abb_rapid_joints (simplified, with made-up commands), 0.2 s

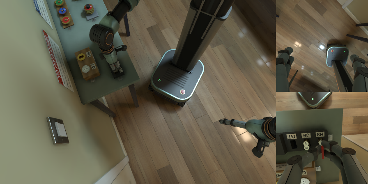R joints 0 11 95 15 -91 -52, 431 -283 91, 5 7 -100, 60 80 9, 0, tips 0 -6 144, 12 6 146, -12 6 146. L joints 13 18 101 19 -114 94, 471 327 220, 0 0 -100, 0 -100 0, 126, tips 0 75 145, 12 -74 147, -12 -74 147. Torso joints 945. Base. Camera 668 32 863, -21 -18 -96, -49 87 -5
T_ROB_R: MoveAbsJ [0.0,11.1,94.5,15.3,-91.5,-52.0], v10, fine, tool0;
T_ROB_R: g_MoveTo 0.0;
T_ROB_R: Set_thumb [0.0,-6.1,144.5];
T_ROB_R: Set_index [11.5,6.2,145.6];
T_ROB_R: Set_middle [-11.5,6.3,145.8];
T_ROB_L: MoveAbsJ [13.2,17.9,101.3,19.1,-113.8,93.8], v10, fine, tool0;
T_ROB_L: g_MoveTo 126.1;
T_ROB_L: Set_thumb [0.0,75.1,145.4];
T_ROB_L: Set_index [11.5,-74.1,146.5];
T_ROB_L: Set_middle [-11.5,-74.1,146.5];
Set_torso [945.0];
Set_base [0.0,0.0,0.0];

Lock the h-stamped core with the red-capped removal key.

T_ROB_R: MoveAbsJ [0.0,11.0,94.5,15.1,-91.3,-52.0], v10, fine, tool0;
T_ROB_R: Set_thumb [0.0,21.1,126.5];
T_ROB_R: Set_index [11.5,-17.4,132.0];
T_ROB_R: Set_middle [-11.5,-19.4,130.9];
T_ROB_L: MoveAbsJ [13.1,18.0,101.4,19.2,-113.9,93.8], v10, fine, tool0;
Set_base [0.0,0.1,0.0];
